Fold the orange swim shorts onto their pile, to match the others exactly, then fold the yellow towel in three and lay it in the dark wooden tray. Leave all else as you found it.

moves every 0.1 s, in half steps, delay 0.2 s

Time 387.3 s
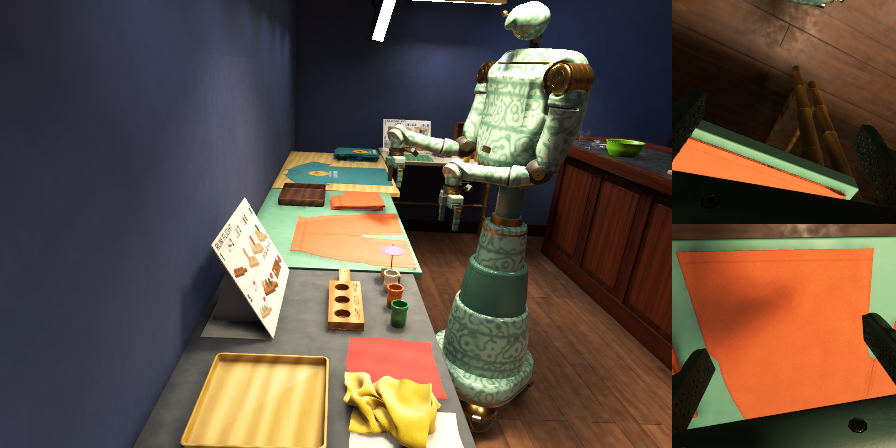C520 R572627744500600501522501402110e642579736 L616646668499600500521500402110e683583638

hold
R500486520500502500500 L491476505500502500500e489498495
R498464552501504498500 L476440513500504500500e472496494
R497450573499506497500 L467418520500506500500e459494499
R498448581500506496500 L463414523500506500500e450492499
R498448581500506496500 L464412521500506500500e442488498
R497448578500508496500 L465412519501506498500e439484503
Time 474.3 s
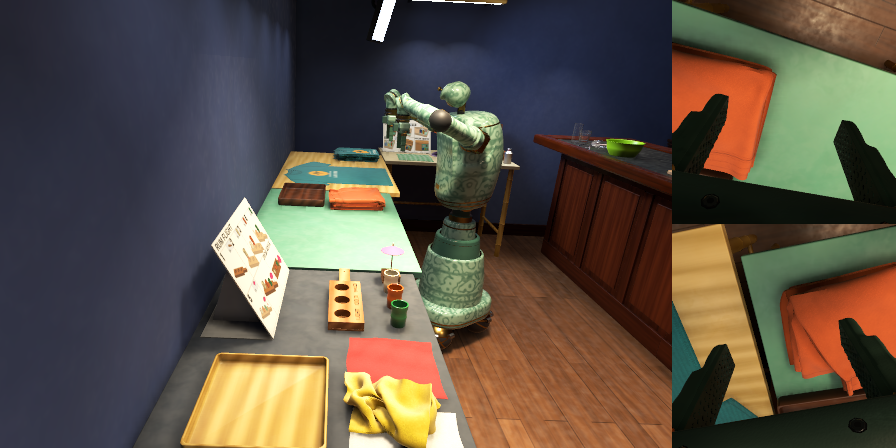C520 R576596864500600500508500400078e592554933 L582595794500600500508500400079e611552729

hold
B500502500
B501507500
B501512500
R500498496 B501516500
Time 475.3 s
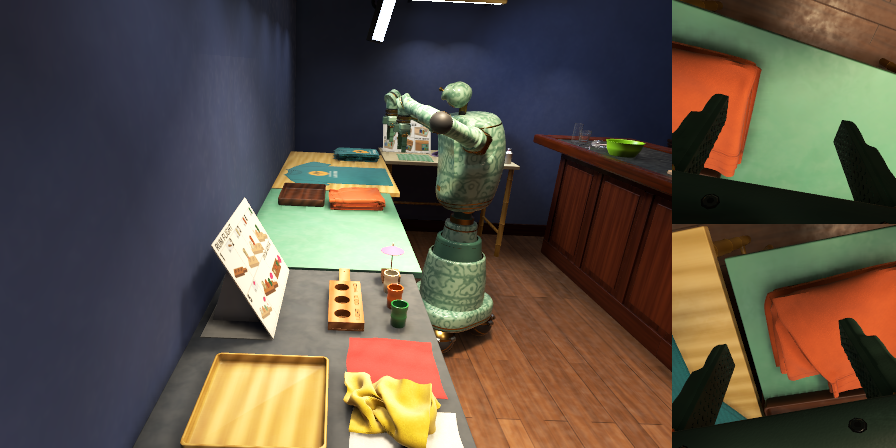C520 R576596854501600500509500400078e592554923 L582595784501600500508500400079e611554719

B505543499
B505547499
B505551499
B505554499
B505556499
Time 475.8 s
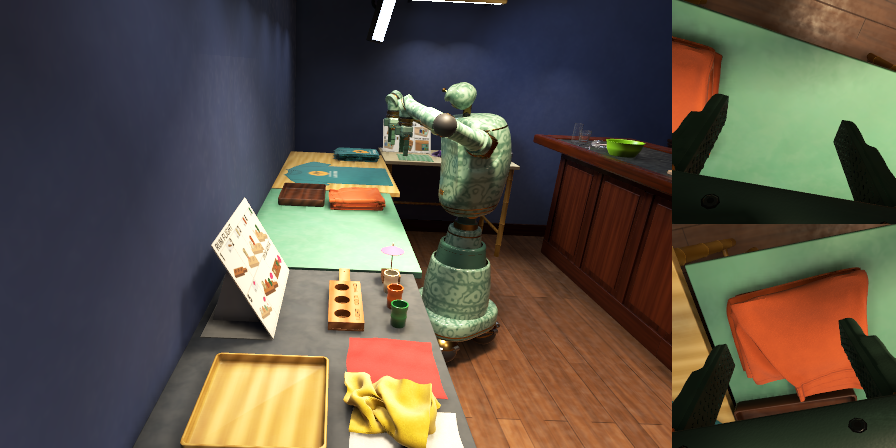C520 R576596834501600500508500400078e592554901 L581595765501600500508500400079e610554697

B506559499
B506562500
B506564500
B506566499
B506566499
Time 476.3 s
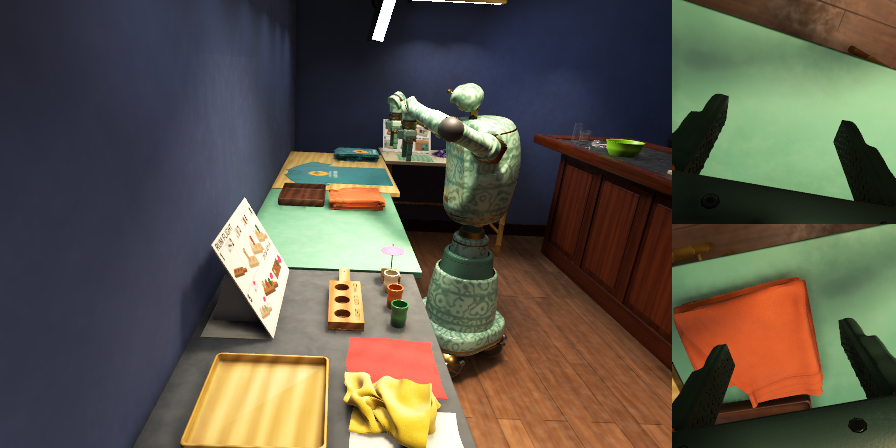C520 R575596801501600500508500400078e591554870 L580596731501600500507500400079e609554666

B507567499
B507568499
B507568499
B507568499
B506567499
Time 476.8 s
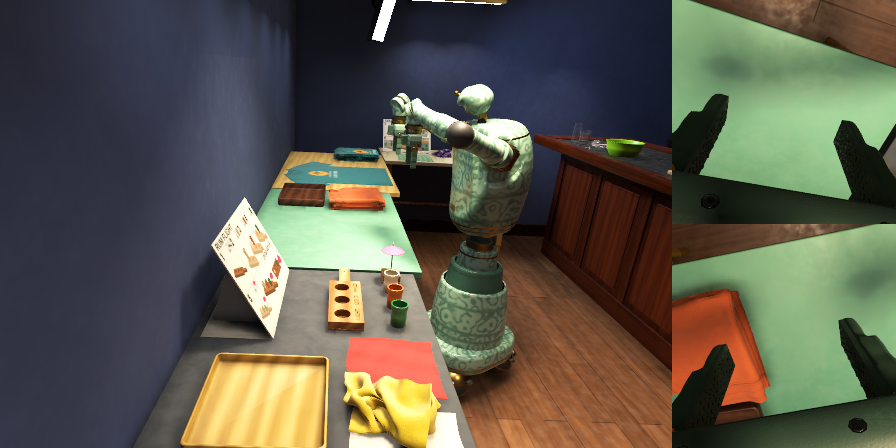C520 R574596764501600500508500400078e591554834 L579596695501600500507500400079e608554629

B506566499
B506565499
B506564499
B506561500
B506559500
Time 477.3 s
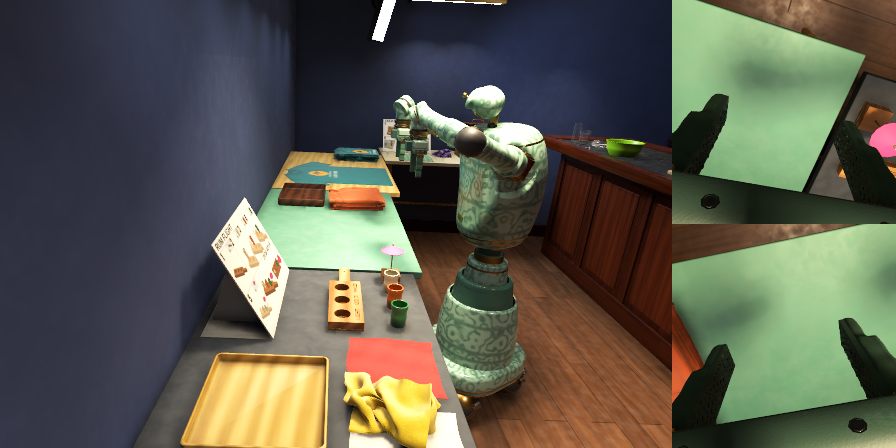C520 R574596732501600500507500400078e590554797 L579595662501600500507500400079e606554593

B506556499
B505554499
B505550499
B505546499
B504543500
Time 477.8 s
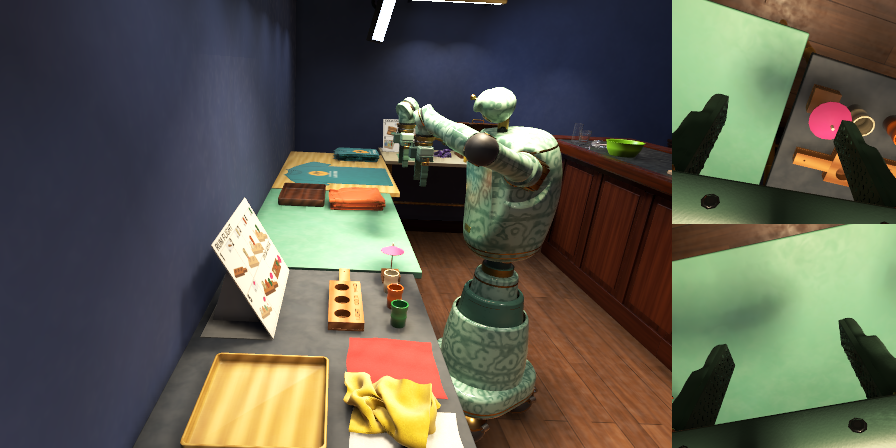C520 R572596696501600500507500400078e590554766 L577596627501600500506500400079e605554561

B503539500
B503535499
B503530499
B503525500
B502521500
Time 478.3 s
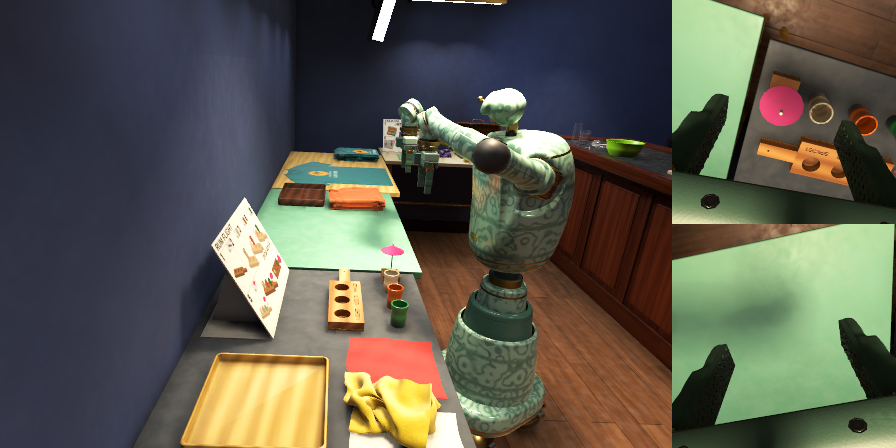C520 R572596674501600500507500400078e589554743 L577596604501600500506500400079e604554539

B502516500
B501511500
B500506500
B500503500
B501504500
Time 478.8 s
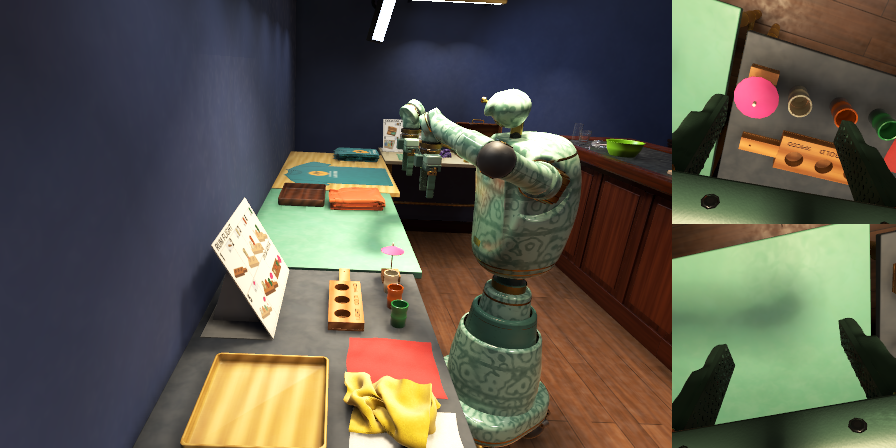C520 R572596663501600500507500400078e589554733 L576596594501600500506500400079e604554529

B501508500
B501514500
B502519500
B502523499
B503528499
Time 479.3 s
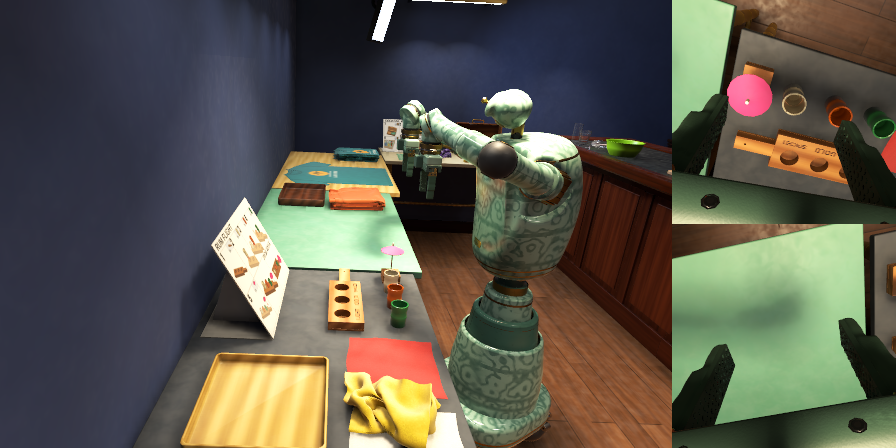C520 R571596660501600500507500400078e589554729 L576596590501600500506500400079e604554524

B503533500
B504537500
B504541499
B504545499
B505548500
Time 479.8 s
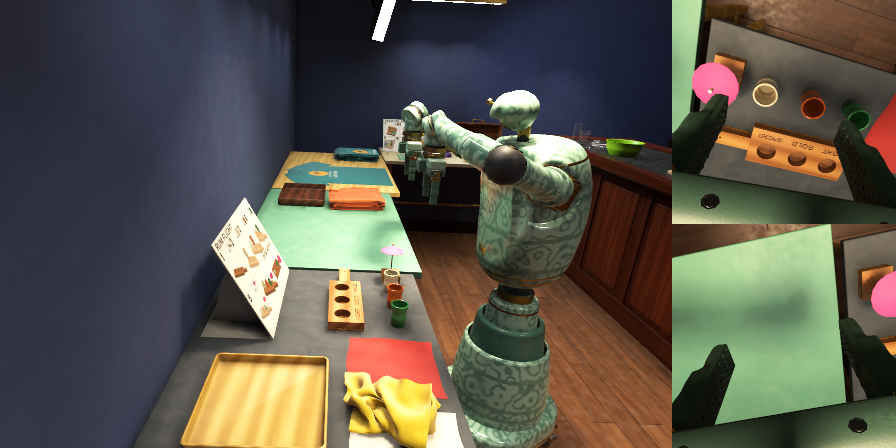C520 R571596646501600500507500400078e588554713 L575596576501600500506500400079e603554508

B505552500
B505556499
B506558499
B506560499
B506563499
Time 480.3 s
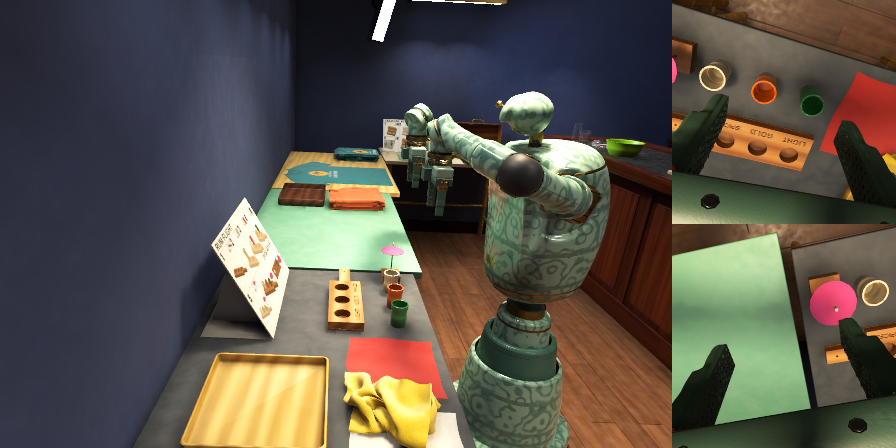C520 R570596620501600500507500400078e587554686 L574596550501600500506500400079e602554481

B507564499
B507565499
B506567499
B506568499
B507567500
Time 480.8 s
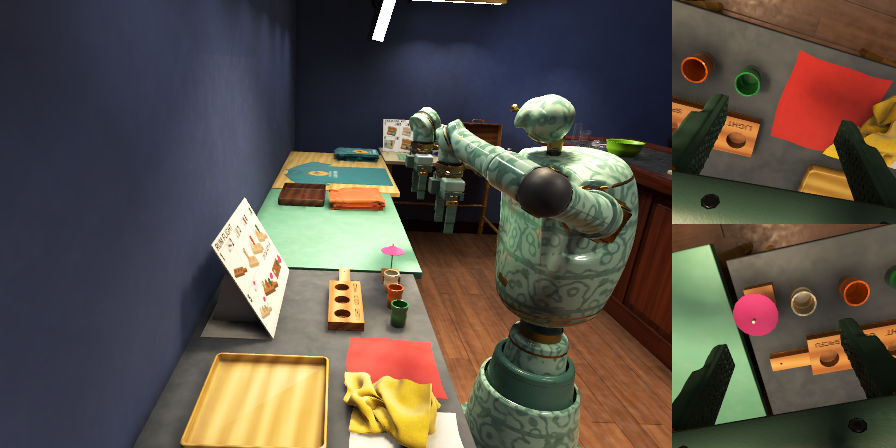C520 R569596586501600500506500400078e586554652 L573596516501600500505500400079e600554447

B507568500
B507568499
B507566499
B506565499
B506563499
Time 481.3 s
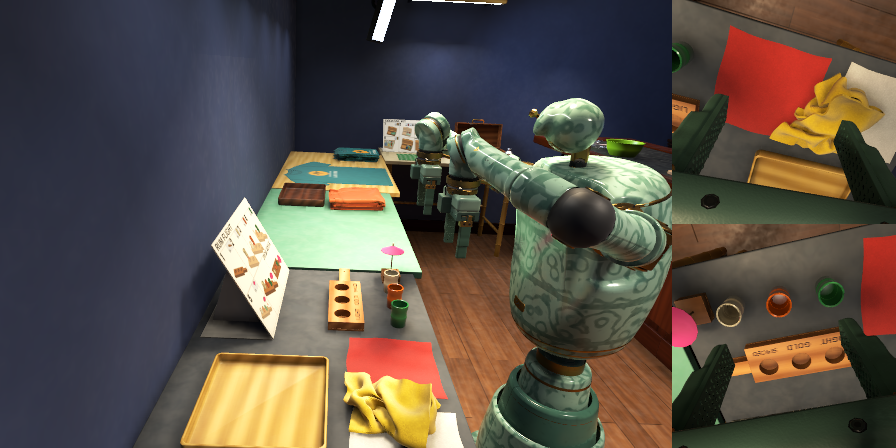C520 R567596545501600500506500400078e585554615 L571596476501600500505500400079e598554410

B506562499
B506559500
B506556500
B505554499
B505551499
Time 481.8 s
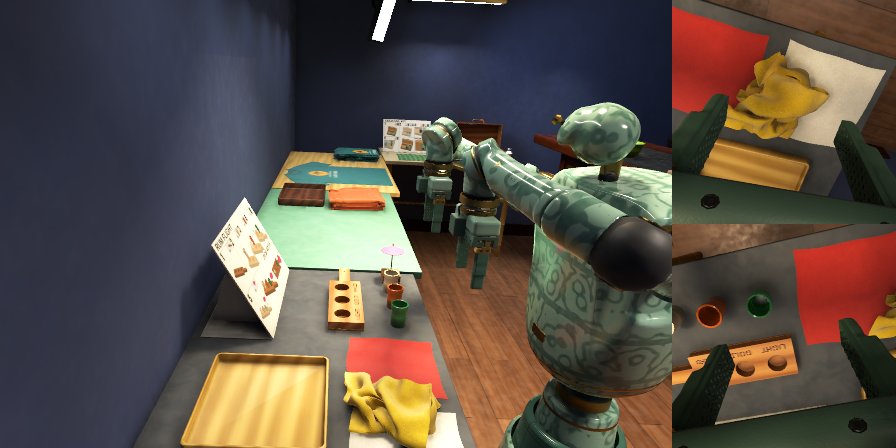C520 R565596511501600500506500400078e583554581 L569596442501600500505500400079e596554376

B505548500
B504543500
B503539499
B503535499
B503531500
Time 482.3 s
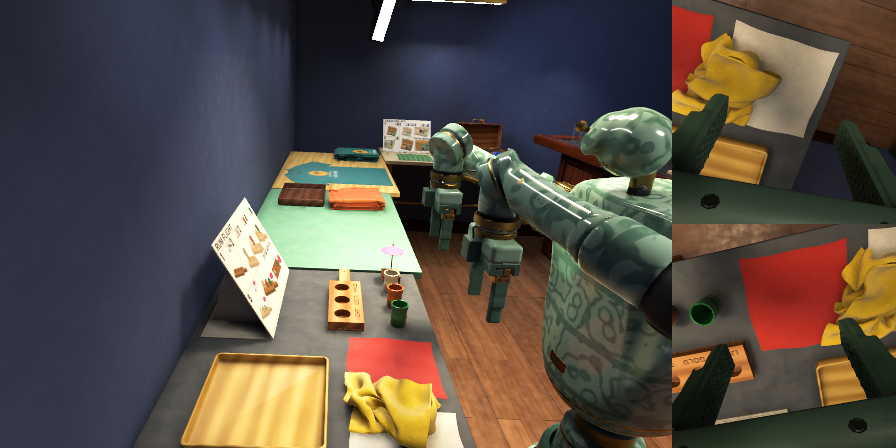C520 R564596484501600500505500400078e582554554 L567596414501600500505500400079e594554349

B503526500
B502521500
B502517500
B501512500
B501506500
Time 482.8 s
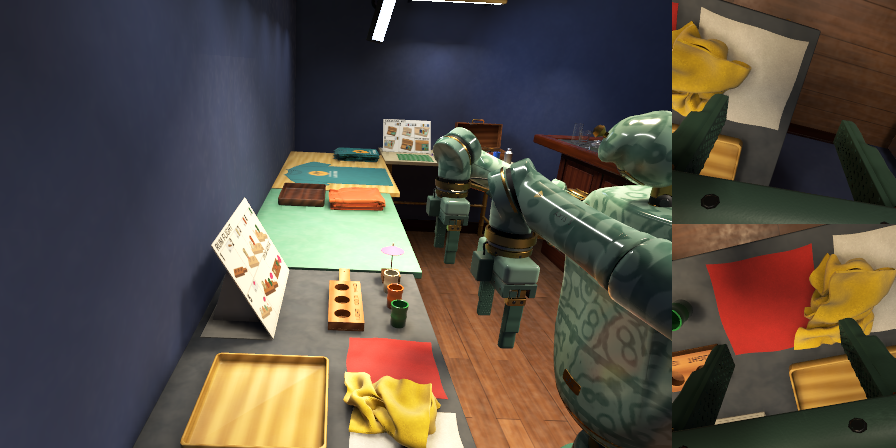C520 R563596469501600500505500400078e582554538 L567596399501600500505500400079e594554333

hold
hold
hold
hold
hold
